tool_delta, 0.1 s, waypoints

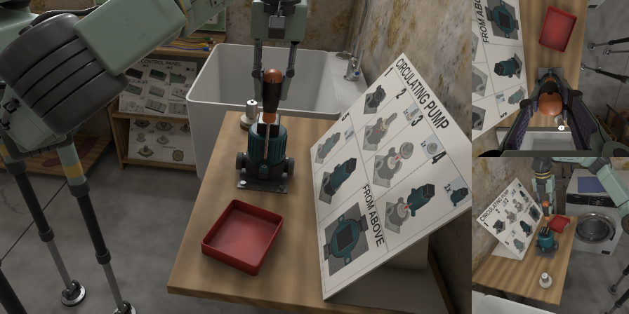R 71 270 573, 0 100 0, -99 0 14, 31. Base. Camera 511, 1 60 80, 100 -2 0

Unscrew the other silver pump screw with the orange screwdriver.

R500500500500500500490 B500500500
